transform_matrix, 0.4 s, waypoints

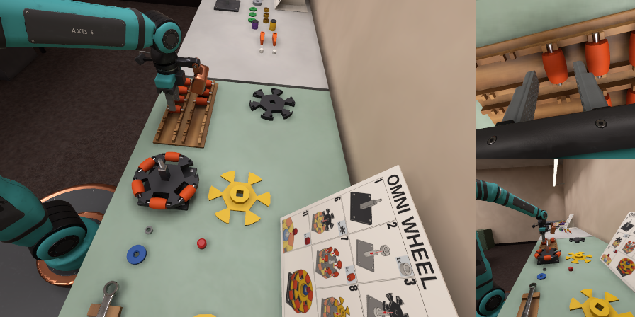R 396 360 54, 0 0 -100, 8 100 0, 41. Camera 590 -260 581, 3 60 -80, 100 2 5
matrix: -0.997 0.075 -0.005 0.396 0.075 0.997 -0.002 0.360 0.004 -0.002 -1.000 0.054; gripper: 0.041

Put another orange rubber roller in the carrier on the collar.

matrix: -0.997 0.075 0.000 0.395 0.075 0.997 0.001 0.360 0.000 0.001 -1.000 0.029
